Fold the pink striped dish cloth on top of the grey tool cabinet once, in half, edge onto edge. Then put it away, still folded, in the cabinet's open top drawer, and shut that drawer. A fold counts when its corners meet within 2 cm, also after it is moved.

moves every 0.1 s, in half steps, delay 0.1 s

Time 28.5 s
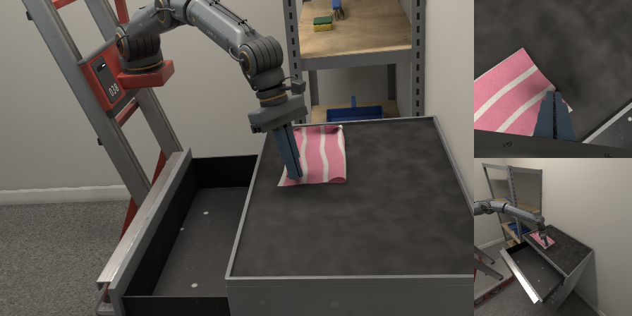C527 R514653522516596478420500440002e450568628

R525438520
R528432520
R525436517499500499500
R517444512
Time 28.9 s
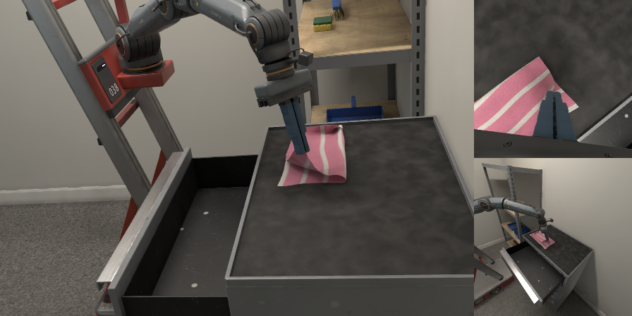C527 R520640526516596478420500440002e452564631

R503458506
R479496493
R456530484503500500500
R455554480
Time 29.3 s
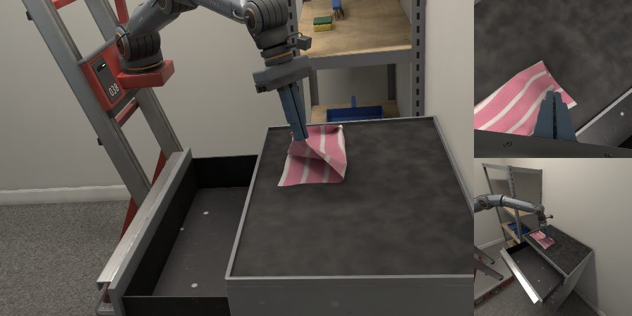C527 R518634526517596477420500440002e451560632

R463560485
R475554491
R482546493
R490526496
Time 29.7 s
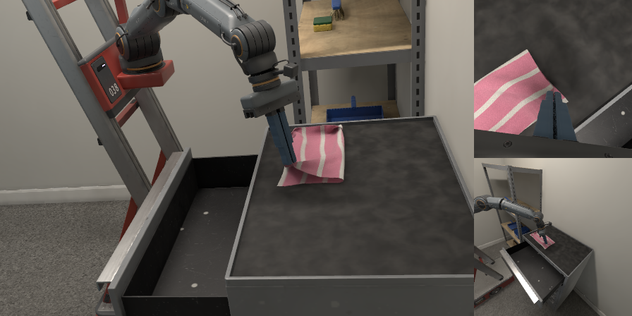C527 R511647523517596479420501440002e448561630

hold
hold
hold
R496516499
R493532496
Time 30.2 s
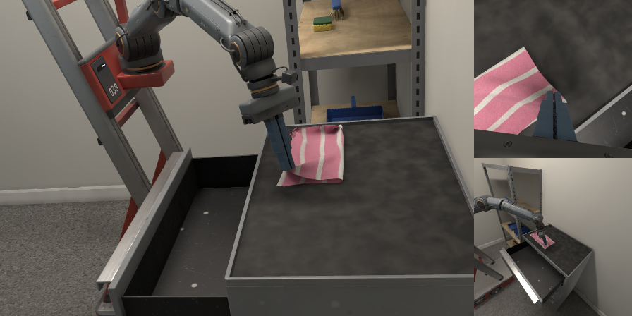C527 R510649523517596478420501440002e447562629

R493536496
R494526497500500500510
R496514496499500501507
R494504494499500501514
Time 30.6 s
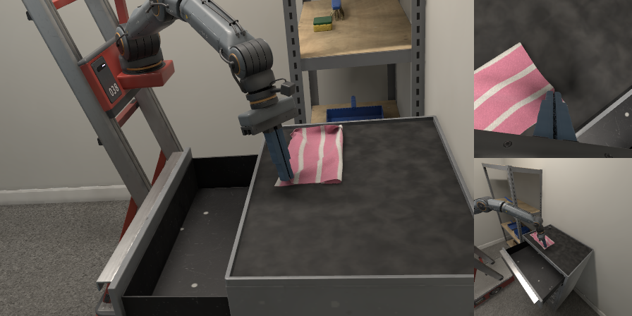C527 R508655522517596478420501440002e447564628

R493500496
R492500494
R494498497
R494496497
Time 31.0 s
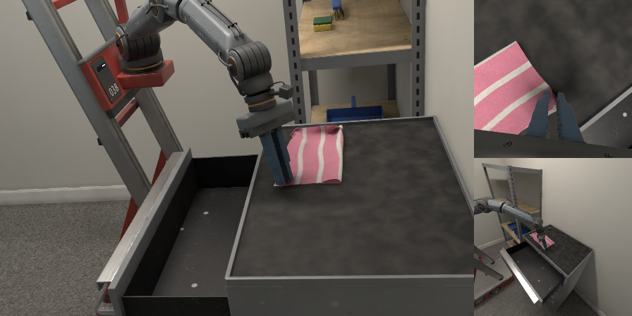C527 R507656521516596478420500440016e447565627

R490496493
R485498487
R480500486
R479498484
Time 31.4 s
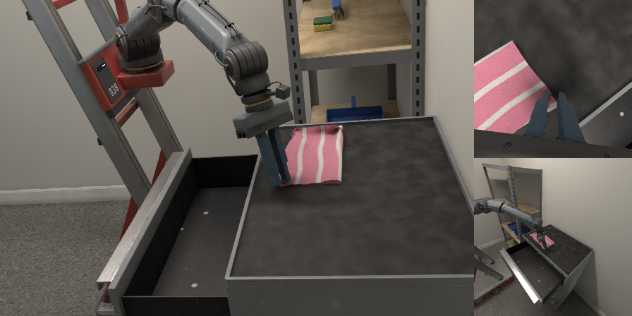C527 R505656519516596478420500440016e446565626

R486478488
R496456499501502499511
R511440523503508500500
R523442547507518502529
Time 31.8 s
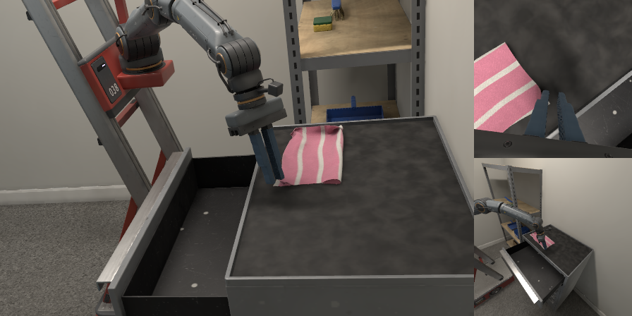C527 R502651517517596478420500441016e444564626

R536460568510526504500
R540484581513532504540
R545496587511532503521
R545496590511534503517
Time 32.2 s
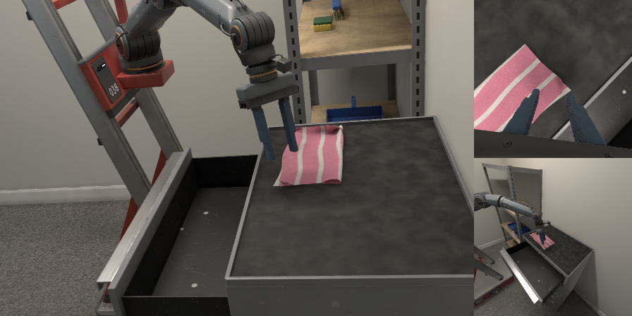C527 R509642530511598482410502456057e448555633

R545500590513534504500
R544504588514532503511
R544506588514532503500
R545506587514534503510
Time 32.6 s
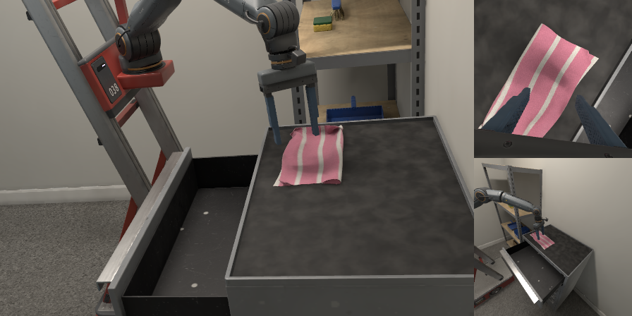C527 R519642550505599488402503481085e454550641

R545508587511534503500
R543510584511532503505
R536508568511526503500
R525508548510518502500
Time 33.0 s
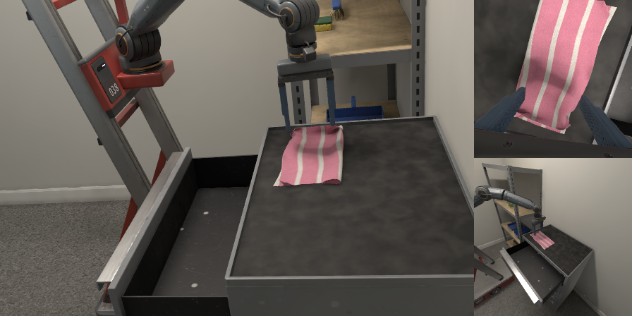C527 R529644569501600496400501506100e460548648

R512502527
R503500509501502499500
hold
R500500500500500500500
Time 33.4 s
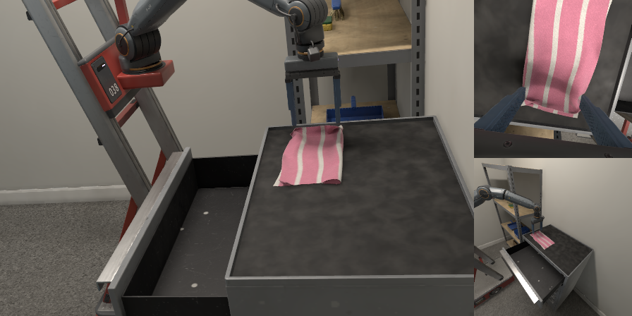C527 R533645576500600500401500515100e462548649

R500502500
R501520501500506500500
R503538506500510500500
R505540517500510500500
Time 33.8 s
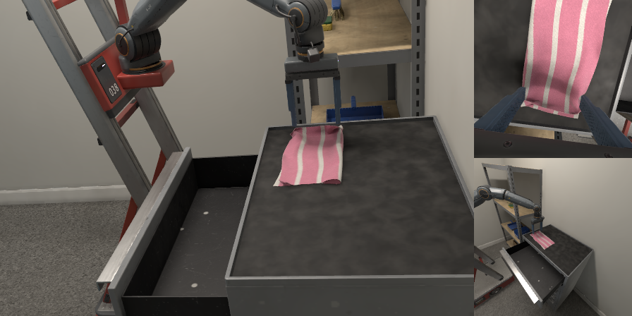C527 R533647576500600500401500517100e462548649

R504528527500506500500
R504518533
R502514534
R501512530
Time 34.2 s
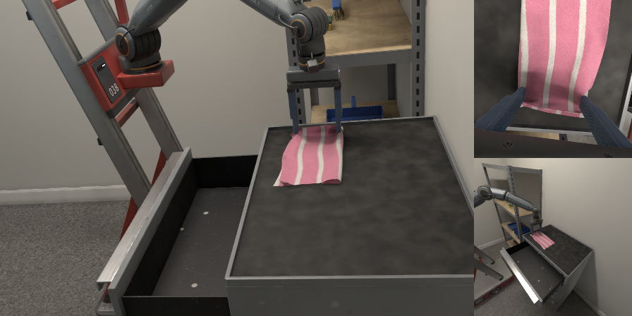C527 R534654581500600500402500522100e463547651

R501512524
R501512516
R501514510
R500510506
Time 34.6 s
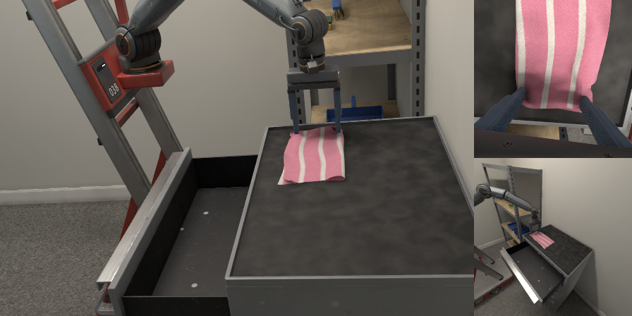C527 R534656586500600500402500521100e463545653

R500500503
R499480501
R499456496500498500490
R489440472497490500490
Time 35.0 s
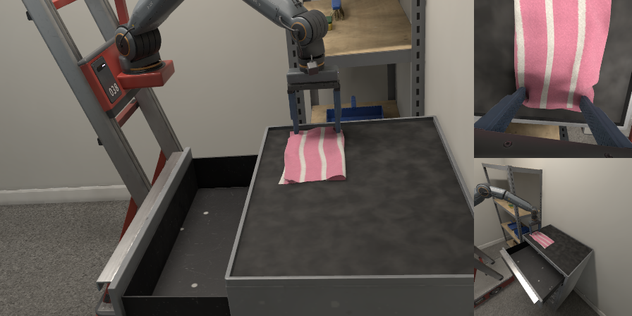C527 R534655587500600500402500522100e463544654

R478444443494480500467
R467464420490472498500
R463486408490466498479
R462496403490464498500
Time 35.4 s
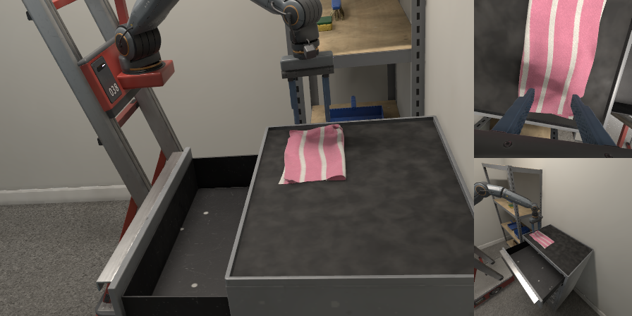C527 R530644576501600496400502508067e459543652

R462500403489464497489
R462500406489464497500
R462504403489464497493
R463506405489464497500
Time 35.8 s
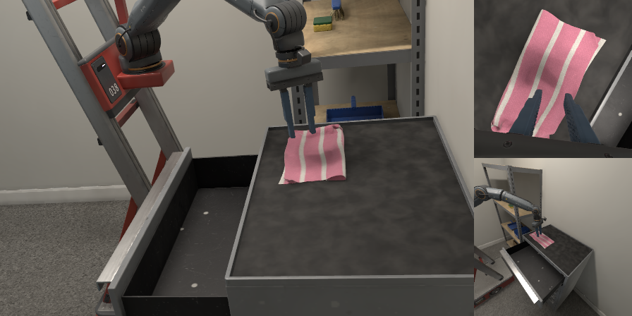C527 R521644555505599490402503480041e455548643

R462508403487464498495
R463510405487466498500
R465510409489466497497
R470510423492472497500
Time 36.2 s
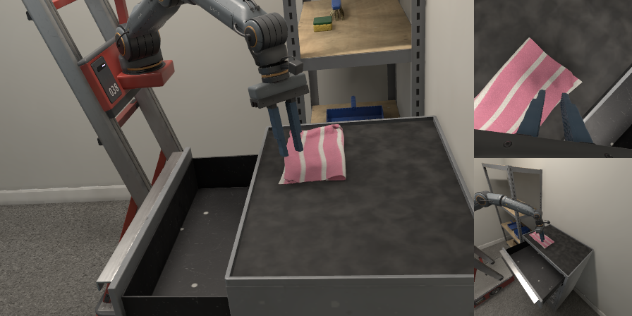C527 R512646534510598484411502454029e450557633

R478508443493480498500
R492504472496490499500
R497500491497496500500
hold
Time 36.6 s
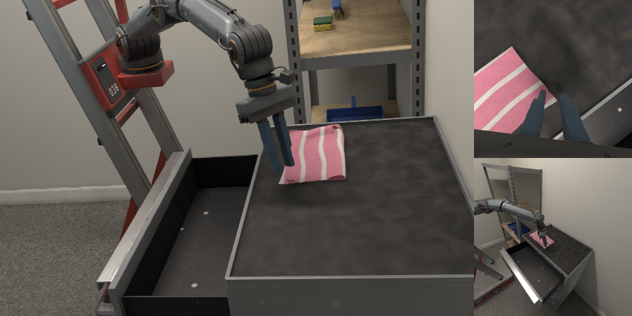C527 R507648521515597482420501440026e447566627

hold
R510516504500496500500
R520530509500492500500
R517532506500492500500
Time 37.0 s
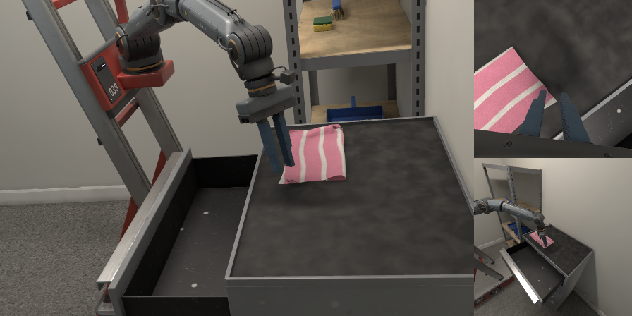C527 R508648521515597481421500439026e447566627

R507522502
R501522501
R501522501500500500494
hold
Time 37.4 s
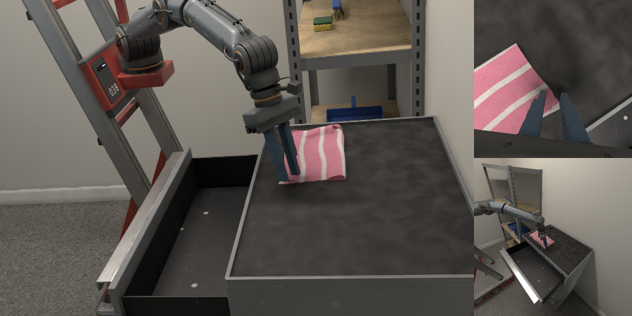C527 R510655522515597482423500436026e449569626

R503502500500500500487
R503498503
R503500503500500500484
R503498503
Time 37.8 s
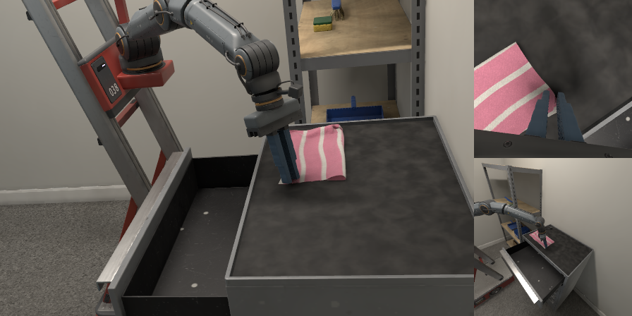C527 R511656522515597482423500436013e449570626

R503500503500500500495
R503500503
hold
R501500501
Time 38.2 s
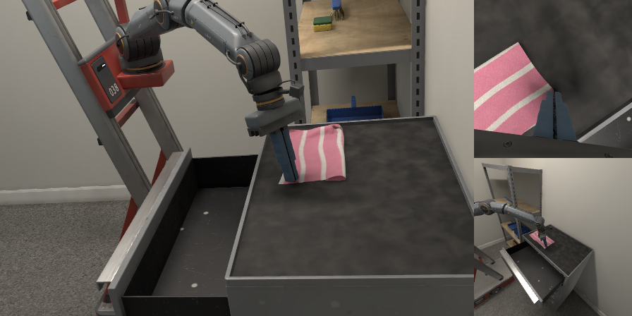C527 R511656523516597482423500436002e449569627

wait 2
R507480507
R515458516
R521442524
R525436526
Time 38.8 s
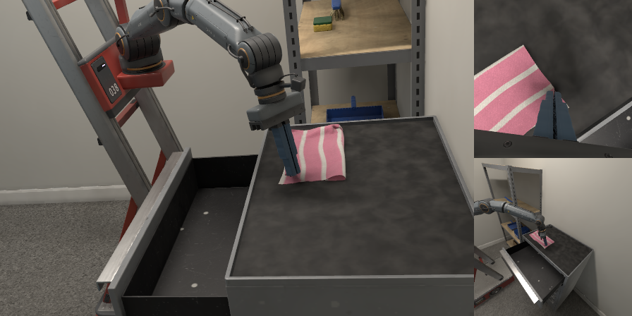C527 R513652525516597482423500436002e450567628

R528432529
R528436526
R518446521
R505458511
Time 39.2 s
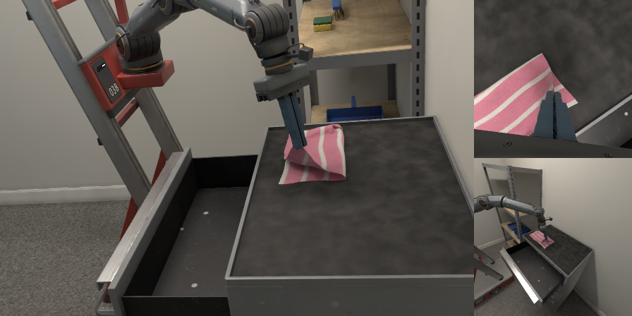C527 R519638530515597481423500436002e452560632

R480492497
R461530485
R456554478
R464562477
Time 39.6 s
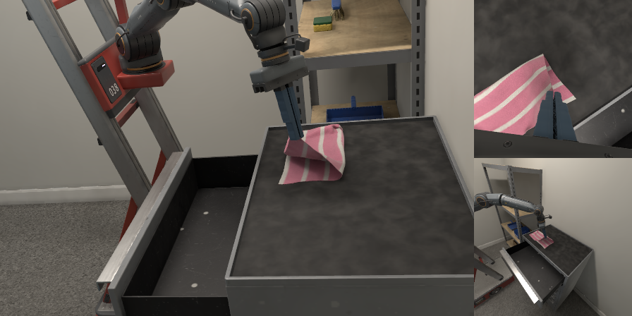C527 R516636530516597482423500436002e450557633

R472564477
R479558481
R487550484
R492538489
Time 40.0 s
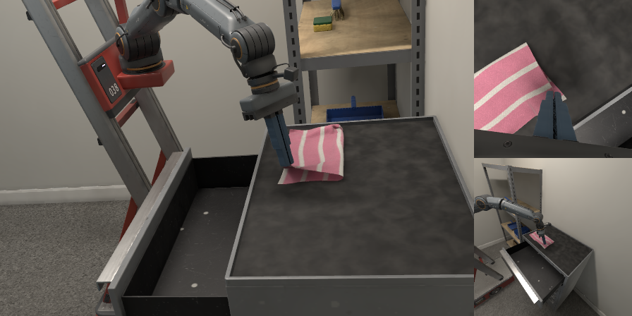C527 R509649526516597482423500436002e447561629

R497522494
hold
hold
hold
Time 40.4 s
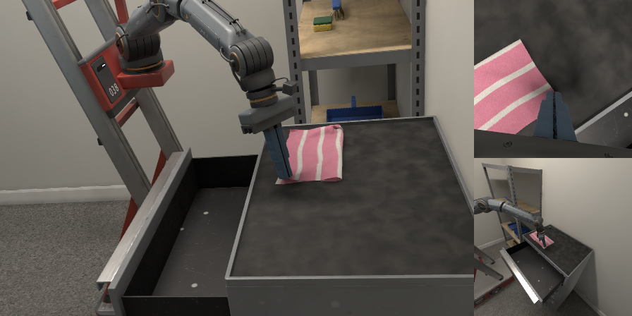C527 R508655524516597482423500436002e447564628

hold
R496500499500500500510
R494500497500500500520
R494500494
R494498494
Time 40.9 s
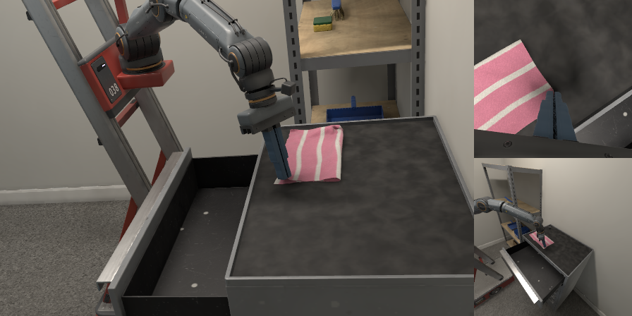C527 R507655524516597482423500436003e447564628

R494496497
R497490500
R500470503
R503448509500498500507
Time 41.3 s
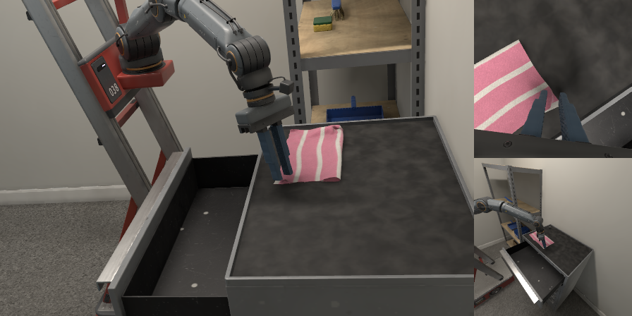C527 R506653523515597482423500436022e446564627

R515442538501488504500
R529454570504476507507
R540470590506470509500
R540488598507466510505
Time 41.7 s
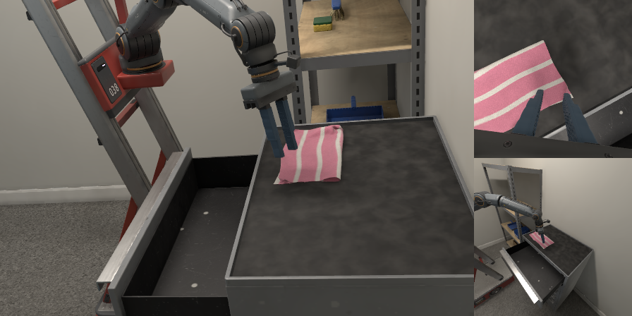C527 R511642533515598485432499427036e447556632

R542498604507464513500
R541500602507464513500
R542506601507466510500
R542508601507466510500
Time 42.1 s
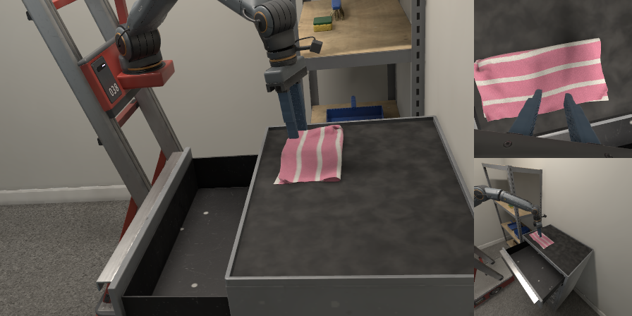C527 R520642556509599493454497411041e452547642

R542508601507466510500
R541512597507466510503
R534510581506472509500
R526508561504480507500
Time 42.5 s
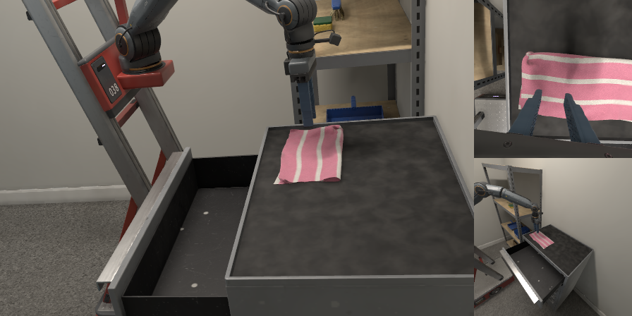C527 R530644577502600498478499402041e458542651

R512506533504490504500
hold
hold
hold
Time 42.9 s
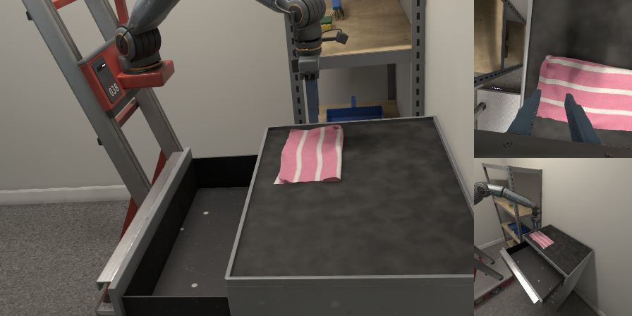C527 R532645583500600500485500401044e461542654

hold
hold
R501518499500504500500
R500538497500508500500
R500544497500508500500
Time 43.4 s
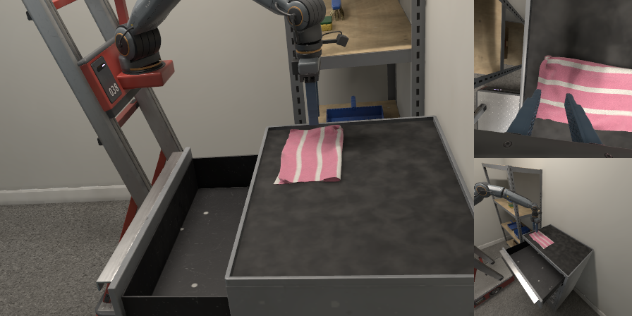C527 R533648583500600501482500402044e461543653

R500534497499506499500
R501528499
R500524500
R500522500
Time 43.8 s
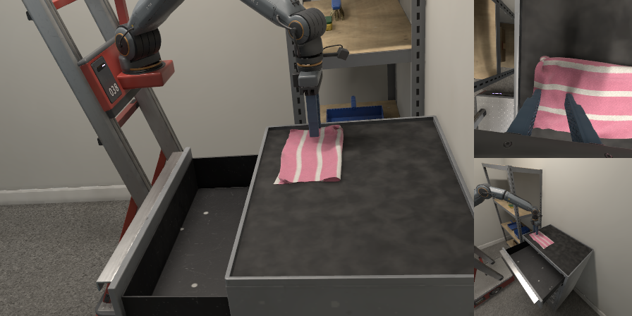C527 R533655582500600500479500402044e462546652

R500518500500500500489
R497510497
R497508494500500500490
R497508491
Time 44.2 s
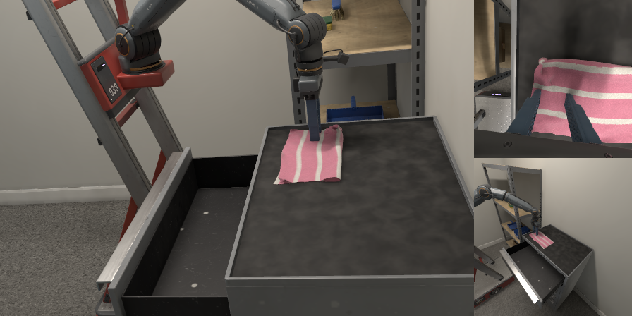C527 R532657582501600500479501402044e463547651

R497508489
R496508490499500501490
R496508490499500501490
R497508491500500500490
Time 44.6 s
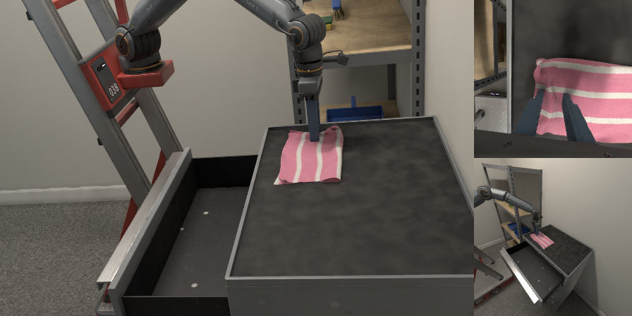C527 R532657580501600500479500402034e463548650

R499508490500500500490
R499508493499500501490
R497508497499500501490
R499508499499500501490
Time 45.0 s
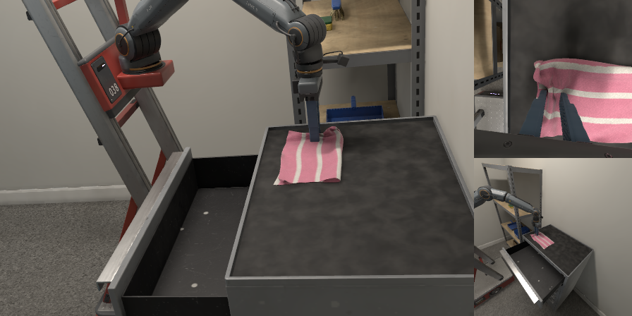C527 R532657579501600501479501402024e463549649

R499508499499500501490
hold
R499508499500500500492
R499508499500500500493
hold
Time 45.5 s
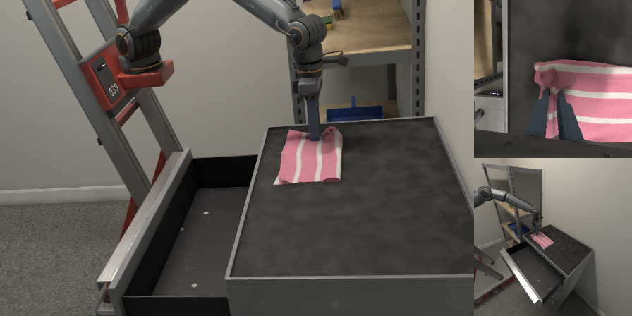C527 R532657579500600501479501402009e463549649

R499508499499500501495
R499508499499500501495
hold
hold
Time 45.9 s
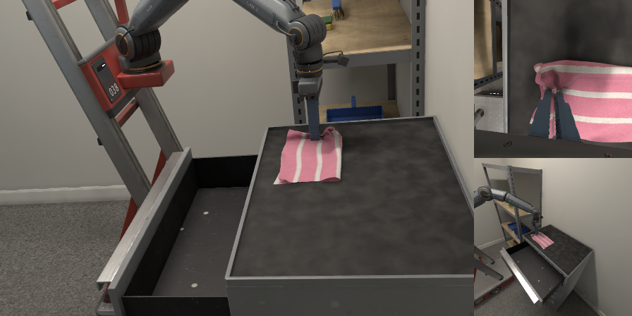C527 R532657578500600500479500402009e463549649

hold
hold
hold
R499494493
R496476484
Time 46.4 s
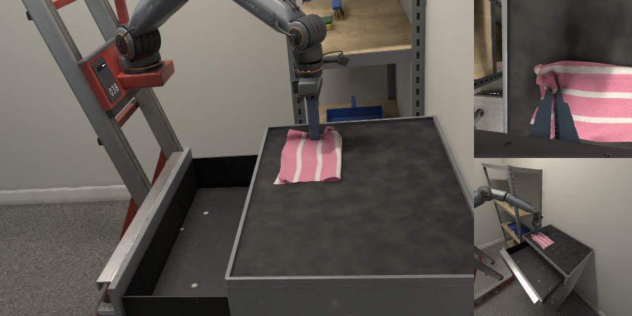C527 R532657578500600500479500402006e463549649

R495450474
R495428466
R495414457497500497500
R495408455496500496500
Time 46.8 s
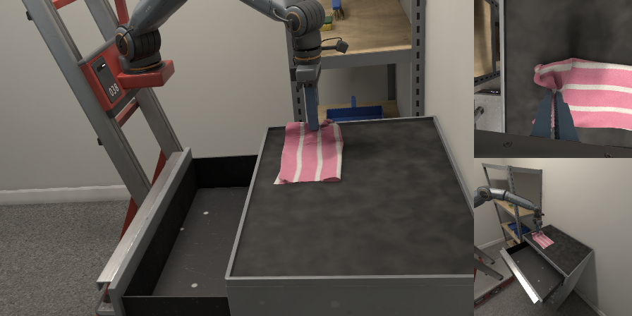C527 R530645572500600500479500402006e461549648

R494404453492500494500
R494408450490500493500
R492406449487500490500
R492410446486500488500
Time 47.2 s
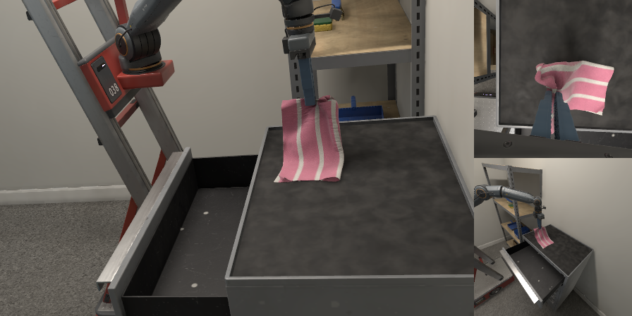C527 R529624561506600493479495402006e457546647

R492410443482498487500
R494414442479498487500
R492414440476498487500
R490414438475496485500
